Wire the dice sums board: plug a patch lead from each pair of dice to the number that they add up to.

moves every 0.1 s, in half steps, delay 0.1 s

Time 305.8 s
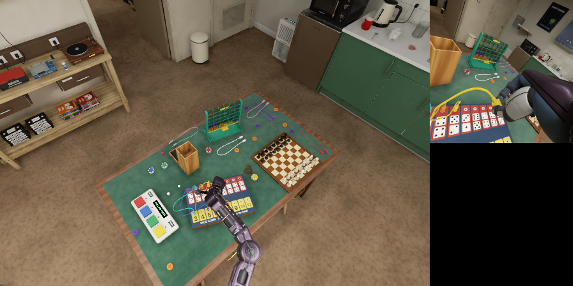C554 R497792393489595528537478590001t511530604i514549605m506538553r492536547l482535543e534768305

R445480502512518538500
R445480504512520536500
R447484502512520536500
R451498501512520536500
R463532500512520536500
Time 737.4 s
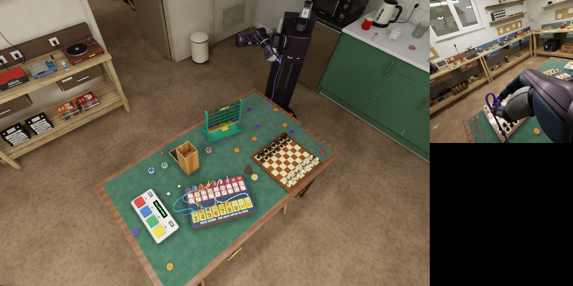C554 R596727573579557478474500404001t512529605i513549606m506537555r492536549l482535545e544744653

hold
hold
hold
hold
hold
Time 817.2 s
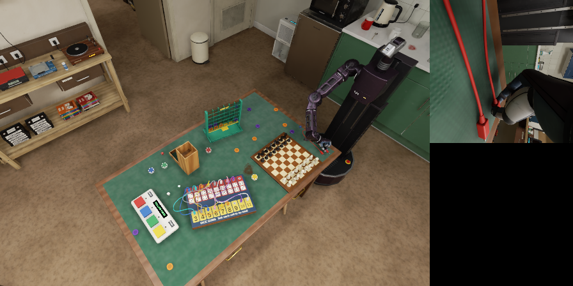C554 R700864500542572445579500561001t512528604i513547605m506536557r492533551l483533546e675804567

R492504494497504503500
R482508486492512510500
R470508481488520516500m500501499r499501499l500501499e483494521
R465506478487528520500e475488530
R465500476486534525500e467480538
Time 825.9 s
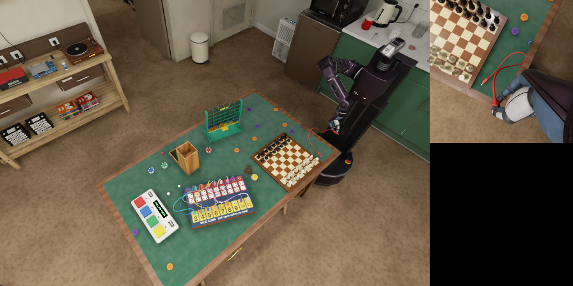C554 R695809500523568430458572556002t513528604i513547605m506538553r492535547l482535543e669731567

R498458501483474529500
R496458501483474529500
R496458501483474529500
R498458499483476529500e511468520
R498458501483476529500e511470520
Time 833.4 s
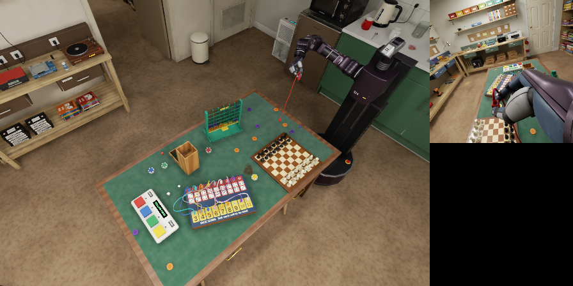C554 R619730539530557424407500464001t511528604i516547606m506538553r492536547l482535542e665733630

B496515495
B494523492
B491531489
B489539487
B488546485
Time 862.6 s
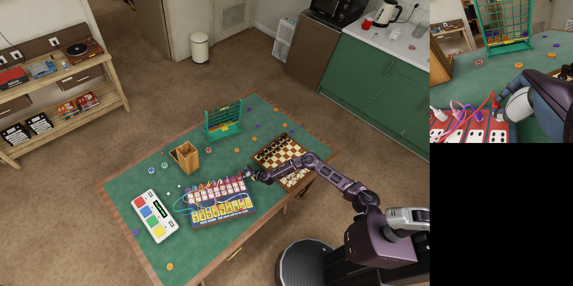C554 R540846437426567495498506600003t510526604i514547605m506537556r492535550l482534545e627776420

Rt502515496i502486495m500500499r500500499l500500499
Rt502515495i503486494m500500498r500501498l500501498
Rt502515495i503485494
Rm500500498r500501498
Rt504514496l500500499
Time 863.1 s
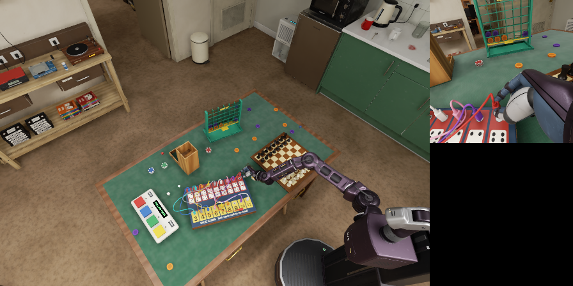C554 R540846437426567495498506600000t507529604i517545605m506537555r492536548l482535544e627776420

hold
Rt508513496i498488495m500501499
Rt508511497i498489495
Rt509509498i499490496
Rt508508498i500491496
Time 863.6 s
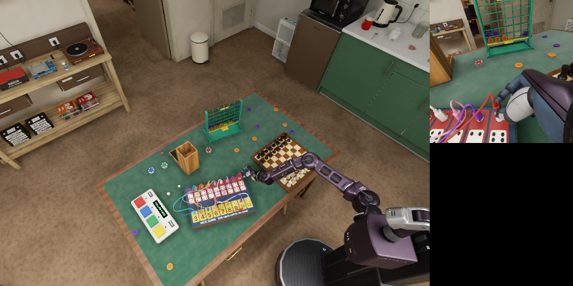C554 R540846437426567495498506600001t507528604i515546606m506538553r492536547l481535543e627776420

Rt506508498i500492497
Rt503507498i500493497m500500501
Rt501507498i501493498r500500501l501500501
Rm500499502r500499501
Rt500506498i501493498r500499502l501500502
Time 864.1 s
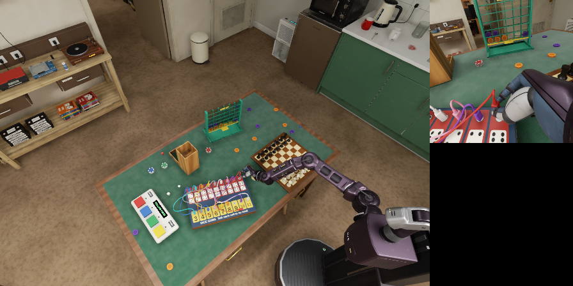C554 R540846437426567495498506600003t511527604i513547606m506538554r492536548l482535543e627776420

Ri501493498m500499502
Rt500506499l500499501
Ri501494498
Rr500500501
Rm500500501l500500501
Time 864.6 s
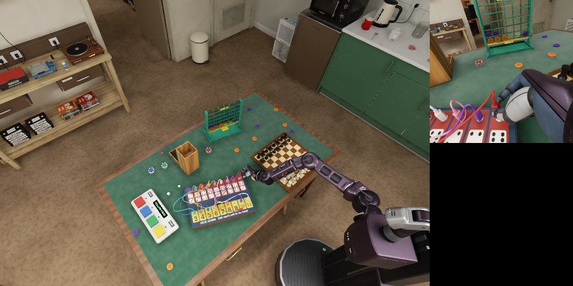C554 R540846437426567495498506600003t510526605i514546606m506537556r492535550l482534545e627776420

hold
Rt502511497i502491497
Rt502515495i503486494m500500499r500500499l500500499
Rt502516495i503485494m500500498r500500498l500501498
Ri501484494
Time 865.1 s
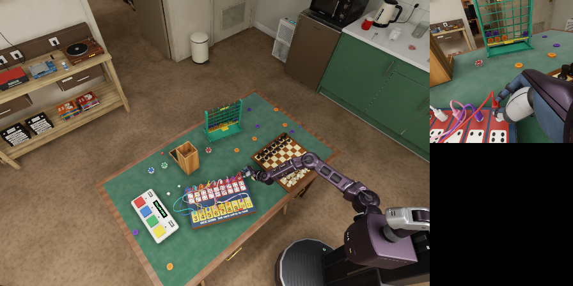C554 R540846437426567495498506600001t509528604i516546606m506537556r492535550l482534545e627776420

Rt504515495i498486494m500500498r499501498l500501498
Rt507513496m500501498
hold
Rt511514496i503485494r500500499
hold
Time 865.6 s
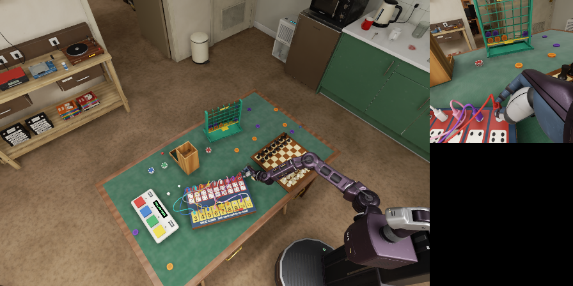C554 R540846437426567495498506600001t506528604i514545606m506538553r491536548l481535543e627776420

hold
Rt505516495m500500499
hold
hold
R501502498498500499500
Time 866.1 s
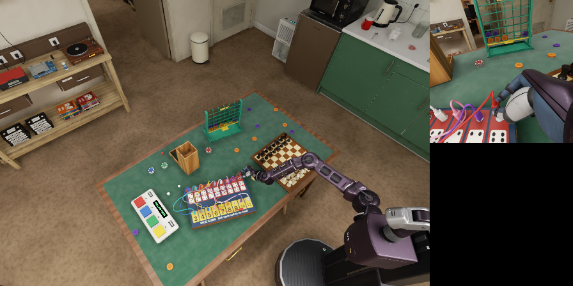C554 R540846437426567495498506600002t510527604i515546606m506538552r491536547l481535543e627776420

R499508498493500498500
R499510498493500498500
R499510498
R501506498498500501500
R501506498
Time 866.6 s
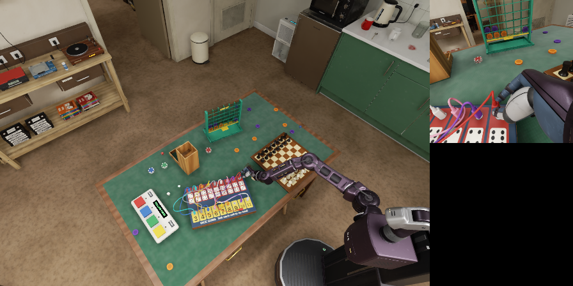C554 R540848437427568492499510599002t510527604i515546606m506538552r491536547l481535543e626777420

R501506498
R501508498
R501506498t503515495
hold
hold
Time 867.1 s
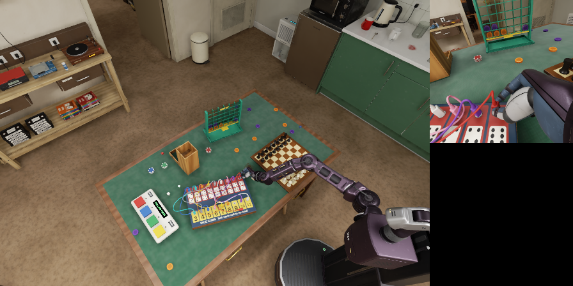C554 R540849437427567492498511599002t510527604i515546606m506538552r491536547l481535543e626778419

hold
R501504498502500499500t504523491i504478489m500500501
R501506498504500499500t505529487i505472484
R501508498506500498500t505530486i505471483
R501508498506500498500
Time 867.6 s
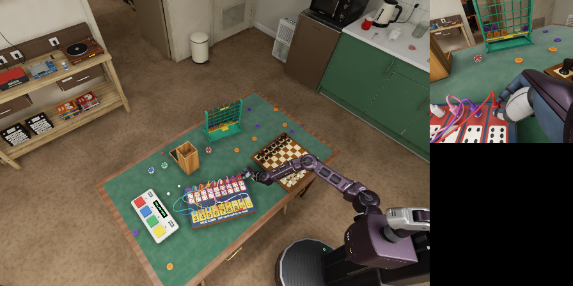C554 R540849437427568493498509600001t509527604i514545606m506538553r491536547l481535543e626779419

R501510496506500500500m500500499
R499508498506500500500
R501510498506500500500
R501514498506500498500e489504490
R501518496e487504489
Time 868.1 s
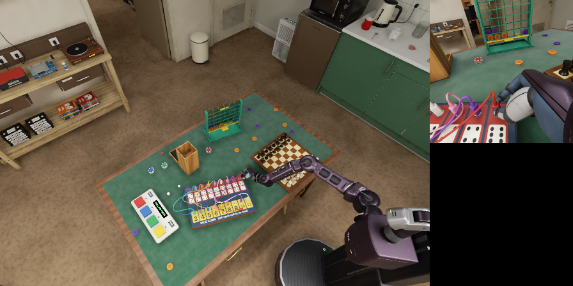C554 R540850437426567496498504600001t509528604i515545606m506538552r491536547l481535543e625780418

R499522496e484504488
R498528494e484508486
R498532494t506529487e486510485
Re486512487
R498528494
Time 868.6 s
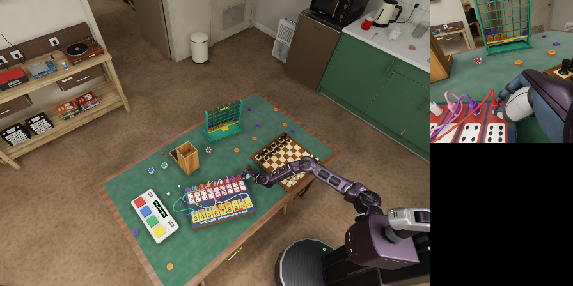C554 R541852437426567497499503600001t511528604i515546606m506538552r491536547l481535543e623779416

hold
hold
hold
R499504496t505524490i504474486
R498498499t503518493i502481491
R498498501t501506499i501493498
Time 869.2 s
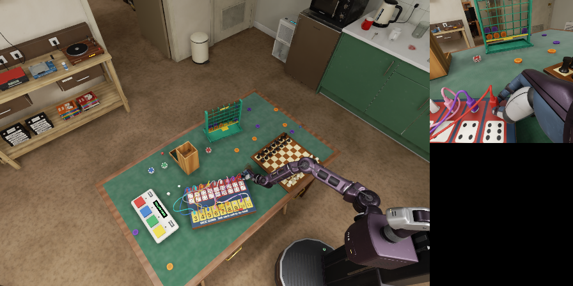C554 R540854437426568497499503600001t511529604i515546606m506538552r491536547l481535543e622780416

Rt500499500i500501500
Rt500497500i499503500
Rt500495499i499504499
Rt502493500i499509499m500499504r500500503l501498502
R501498498t502495500i498508499m500499505r500499503l500499502
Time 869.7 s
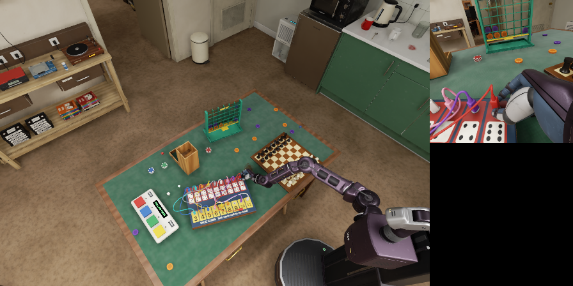C554 R540853437427568496498504600005t510525604i514550606m506538552r491536547l481535543e622779416

Rt502499501i499504500m500500505r500498506l500499505
R501496498t501502500m499500505r500499504l500499504
R501486498502500499500i500499500m499500505r500500503l500500502
R501474498504500499500m500499503r500500502l500500501
R501466496505500497500m500500502l501500501
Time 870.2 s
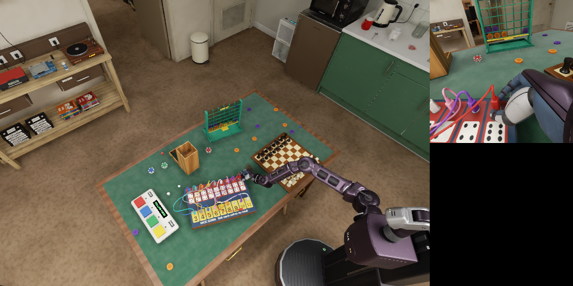C554 R540853437427568497498503600011t512523604i513556606m505537560r491534553l482533548e622779416

R501468496505500497500
R501478496r500500501l501500501
Rl500500501
hold
Rt500504500i500495500
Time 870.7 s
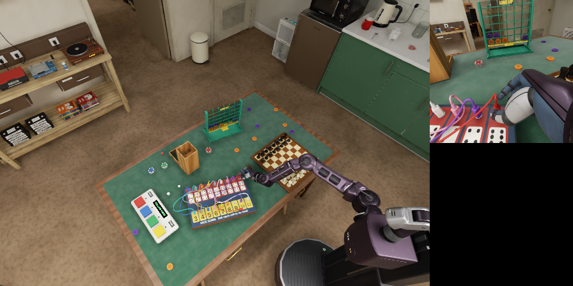C554 R540847436428570499498500600010t512523604i513556605m505536562r492534555l482533549e623775418

hold
Ri500495500
Rt500503500i500495500
Rt500503500i500495500
Rt500503500i501495500
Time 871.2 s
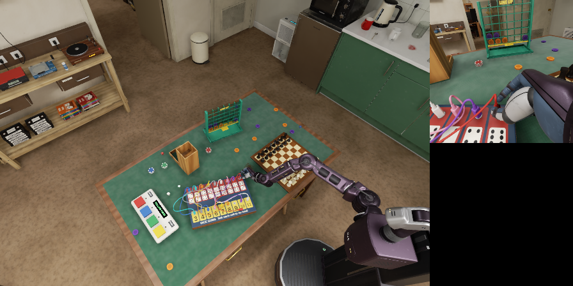C554 R540847437428570499498500600003t513527604i513550606m505536562r492534555l482533550e623775418

Rt500503501i501494500
Rt500503500
Rt500501500i500498499
Rt501506498i501494498
Rt501512496i502486495m500500498r500500498l500500498
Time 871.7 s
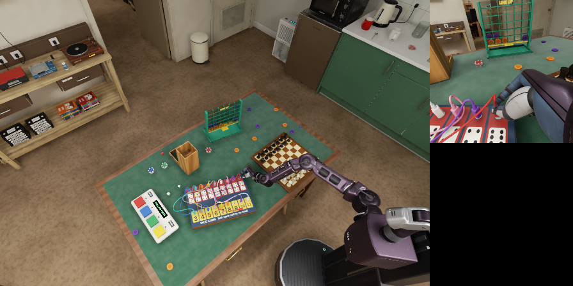C554 R540847437428570499498500600000t513530605i514545606m505537562r492534555l482533550e623775418

Rt502516494i503483493m500500497l501500498
Rr500500497
Rm500500497l501501498
Rr500500498
Rm500500497r500500498l500500498
Rr500500498l500500498
hold
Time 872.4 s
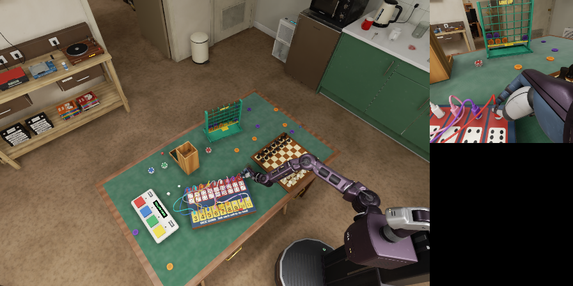C554 R540847437428570499498500600000t513531604i514543605m505537556r492534550l482534545e623775418

R501502498t502519492i504480490m500500498r500500498l500500498
R499506498t502521492i504479490m500500498r500501498l500501498
R499512498t502521491m500500498
R499516496t502515494i503484493m500501499r500501499
R499522496t501509497i502490496m500501500l500500501
R499526496t500507498i501492497m500500502r500500501l500499502
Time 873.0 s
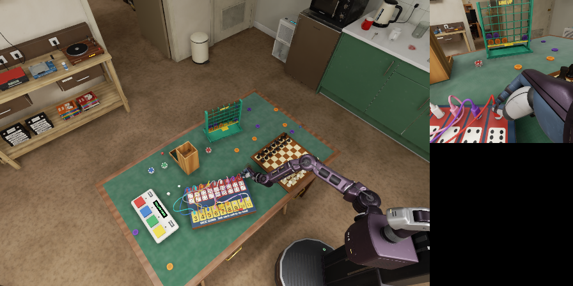C554 R540848437428569499499500600000t513532604i514543605m505537554r492535548l482535543e623776417

R499526496
Rm500499503r500500502l501499502
hold
R495520495
hold
